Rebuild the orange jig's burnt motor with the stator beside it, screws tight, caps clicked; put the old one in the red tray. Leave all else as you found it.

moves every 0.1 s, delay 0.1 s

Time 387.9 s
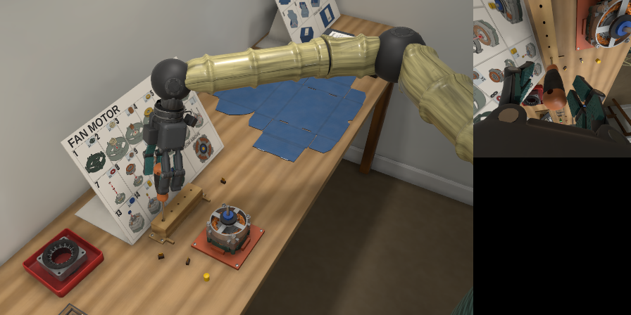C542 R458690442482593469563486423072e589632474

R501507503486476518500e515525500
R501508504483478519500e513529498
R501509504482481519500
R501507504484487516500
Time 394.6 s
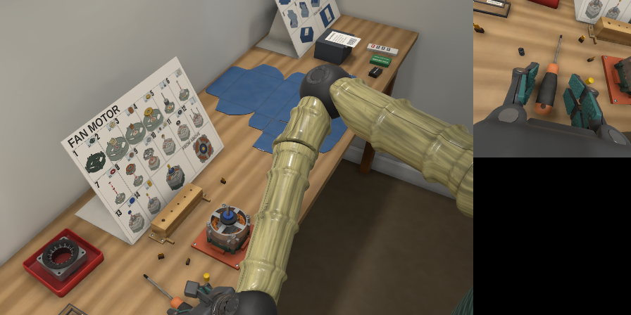C542 R478720378449572547567499574058e545637457

R508488493e488481494
hold
hold
hold
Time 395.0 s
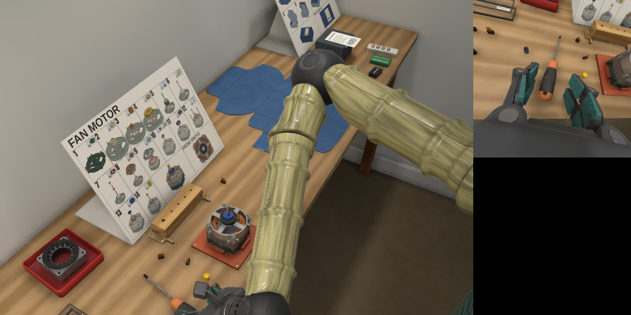C542 R481716375449572547567499574058e542632456

R500490500499501500484
R500482502497503500500
R500481508489510500500e522494514
R500485514481517500500e536503520
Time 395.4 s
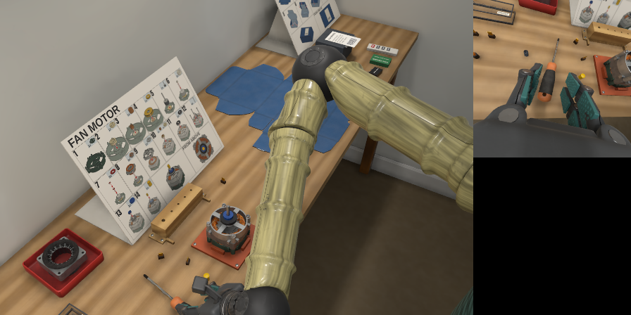C542 R481711376451574546570502571042e547629459

R501492519478521499500e540507520
R501499520478523498500e539511518
R500502519478525498500e536511515
R500503519479526497500e532509512
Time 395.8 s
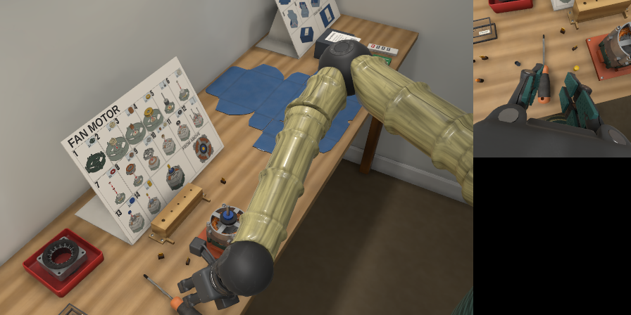C542 R481708384466588533589519541042e563633467

R500502520481526495500e527509509
R500502519482527494500
R501502519483528493500
R501504518484528492500e518506505
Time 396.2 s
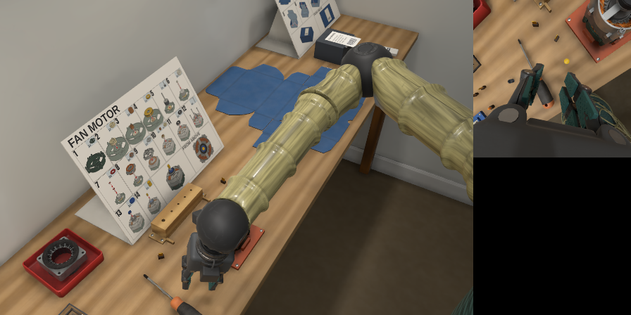C542 R482709392483597517598518496042e573636470

R501510518486527491500e513511502
R500517516489524491500e509513501
R500521510493516494500e504512499
R500520504497507497500e502511499
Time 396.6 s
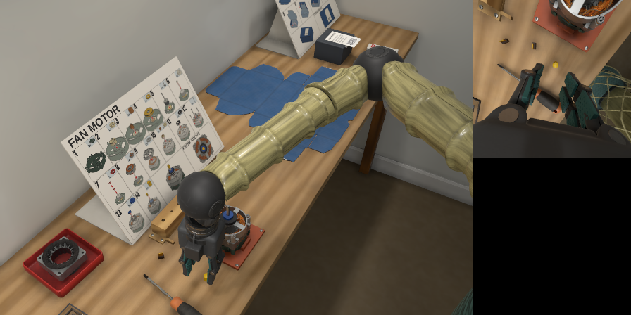C542 R482715400499600501590501457042e578641471

R500512501e500506499
hold
hold
hold
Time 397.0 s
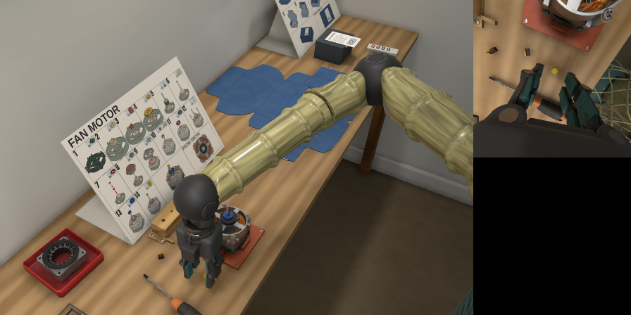C542 R482719400501600500589499454042e578642470

R500509498
R500517497
R500519497500500501500
R500515498e501508499
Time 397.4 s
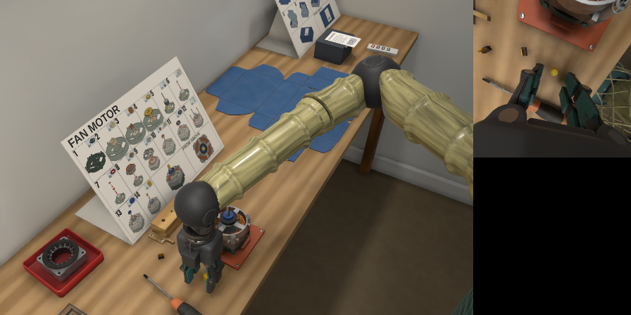C542 R482725399500600500589500455042e577644470

R500509499e500506499
R500503500e500504499
hold
hold
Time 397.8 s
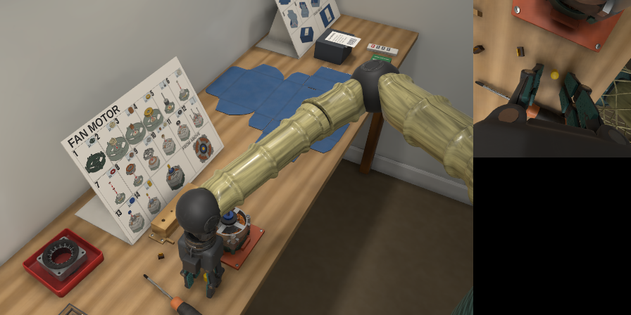C542 R482727399500600500589500455042e577646470

R500500500500500500460
R500500500500500500460
R500499499500500500461
R500499499
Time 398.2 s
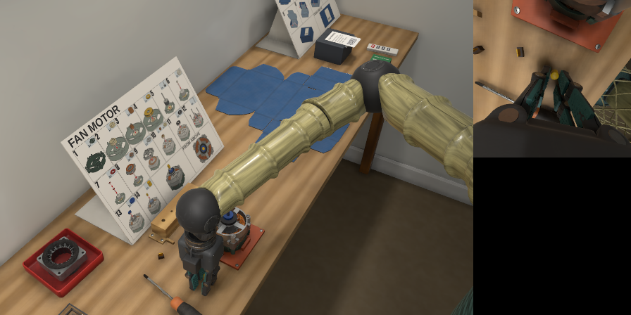C542 R482727399500600500589500455012e577646470

hold
hold
R500491500
R501480502
R505469511e512484506
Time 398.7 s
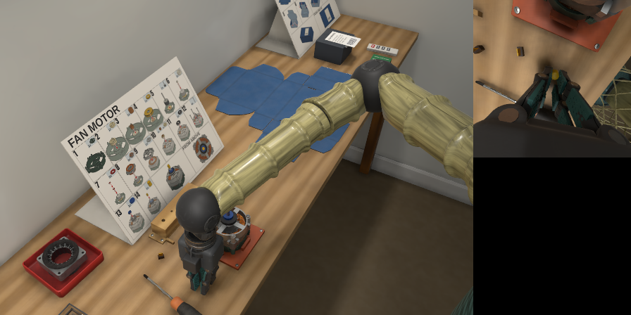C542 R482725399500600500589500455012e578644470

R509462521e521481508
R512459528e527479509
R514459532e531479509
R514461532e532480508
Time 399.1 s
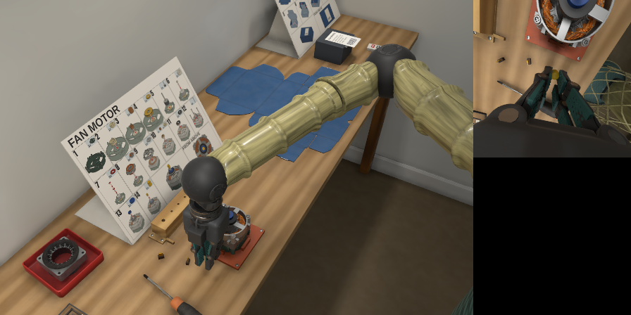C542 R486708409499600500589500454012e589635474

R514461533501499499500e530482506
R514463534
R513471531
R508491520
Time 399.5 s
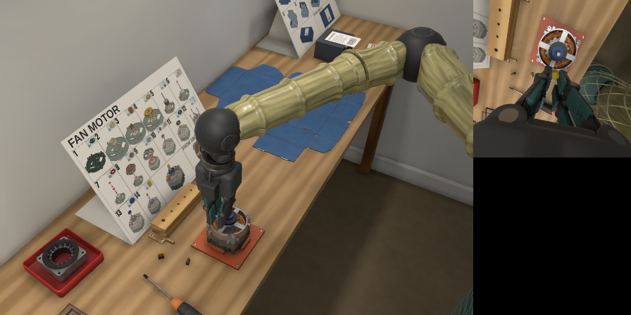C542 R493692424499600500589500455012e602627476

R503509508
R500512501
hold
hold
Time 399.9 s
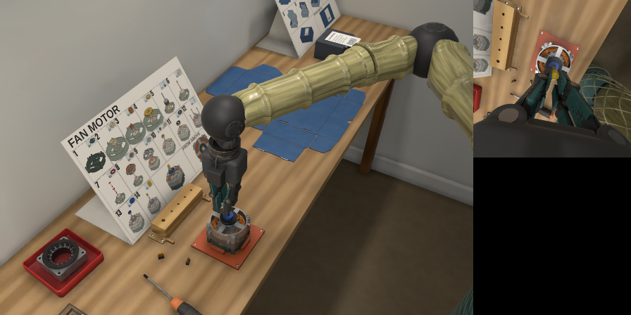C542 R494694428500600500589500455012e604628476

hold
R499503499
R499506500
R500507500500500501500
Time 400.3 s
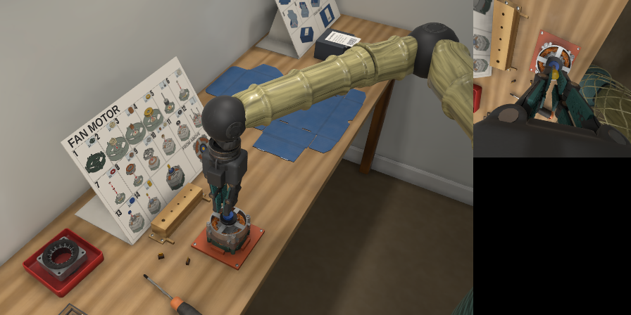C542 R494695427500600500589500455012e604628476

R500508499e503508500
R500508499e502508500
R499508500e500504500
R500508500
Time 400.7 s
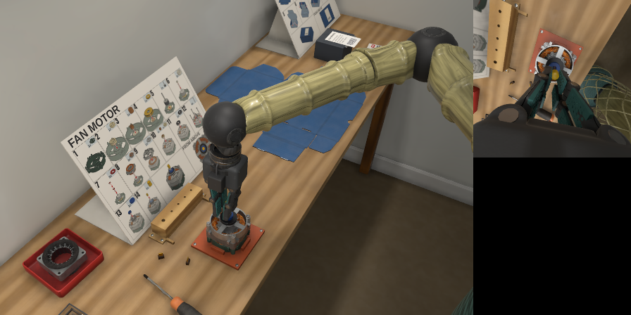C542 R494698428499600500589501455012e604630476

R500507499
R500506499
R500507499
hold
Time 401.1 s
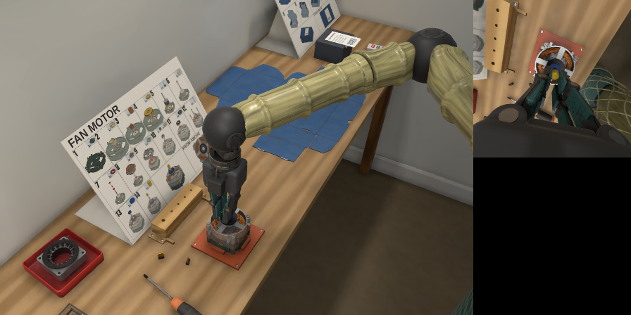C542 R494700427499600501589501455012e604631476

hold
R500506500
hold
hold
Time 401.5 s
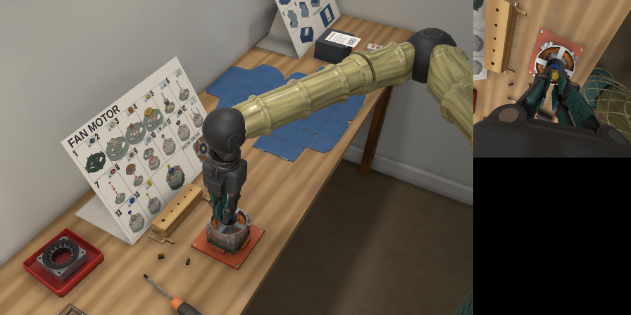C542 R494700427499600501589501455012e604631476

R500503500
R500500500
R500498500
R500495500
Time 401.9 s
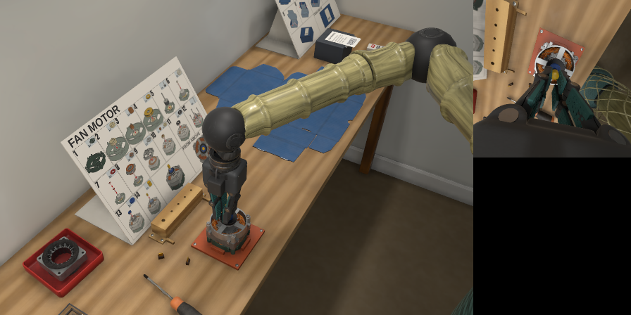C542 R494700428499600500589501455012e604631476

hold
R500496499500500500500
hold
hold
R500498499500500500540
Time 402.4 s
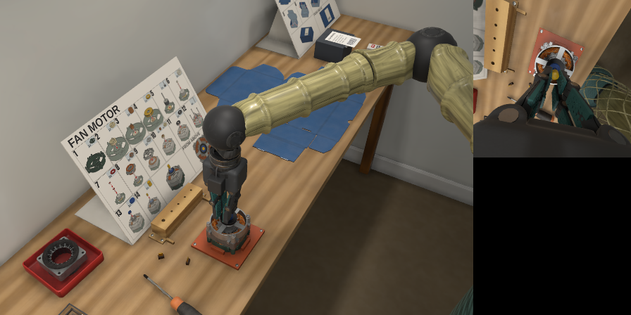C542 R494700428499600499589500455012e604630476

R500499499500500500540
R500499499501500500540
R500499499501500500532
R500492500
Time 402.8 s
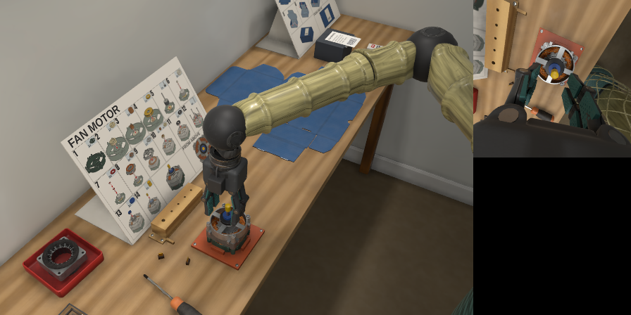C542 R494699427499600500589501455061e604630476

R501482499
R503468498e502491500
R505458496e505488501
R510456493e505486500
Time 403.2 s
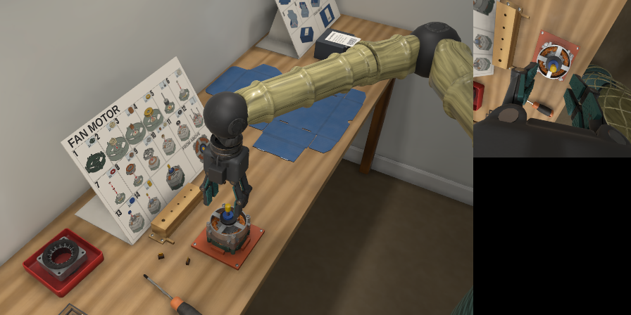C542 R495687427499600500589501455060e606626476

R513458491e508486501
R513466492e507488500
R509479494
R504489497
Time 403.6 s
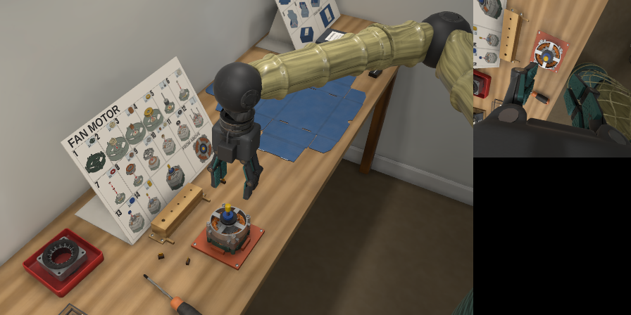C542 R500672424498600500589501455060e609621476

R501497499
hold
hold
hold
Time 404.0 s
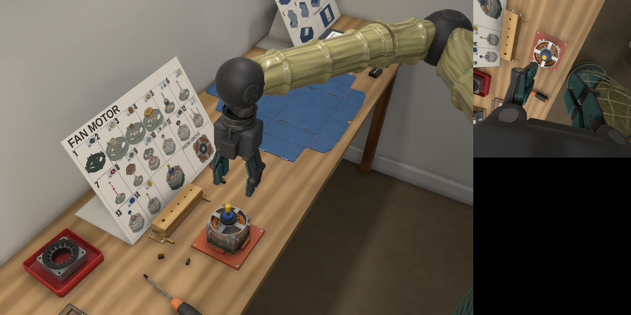C542 R501671424499600500589501455060e609621477

hold
hold
hold
hold
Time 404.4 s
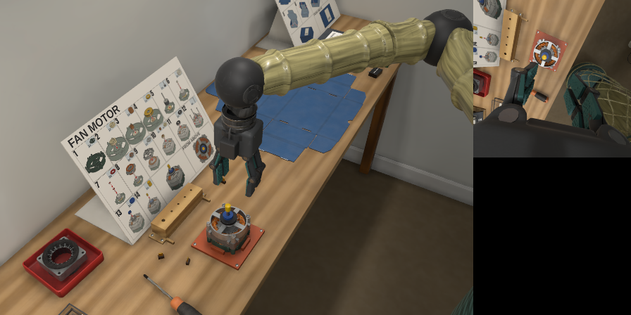C542 R501671424499600500589501455060e609621476

hold
